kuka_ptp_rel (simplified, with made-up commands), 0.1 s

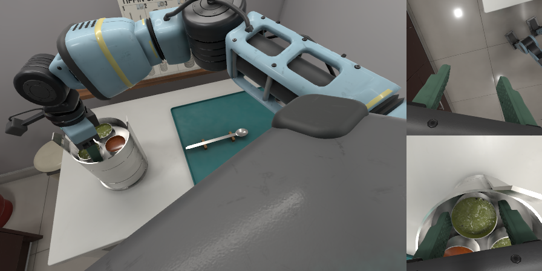R joints 120 6 -105 74 105 -71 -36, 535 32 161, -3 14 -99, 99 17 -1, 62. L joints 122 73 -75 126 -74 107 8, 368 339 318, -1 0 -100, -74 -67 0, 62. Torso joints 429. Base. Head -39 54. Camera 159 -46 568, 46 -37 -81, -63 -78 0

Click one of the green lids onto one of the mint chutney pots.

R: PTP_REL {A1 1.16, A2 0.29, A3 1.00, A4 0.38, A5 0.61, A6 -1.37, A7 0.19}
L: PTP_REL {A1 0.02, A2 0.05, A3 0.02, A4 0.07, A5 0.03, A6 0.00, A7 0.02}
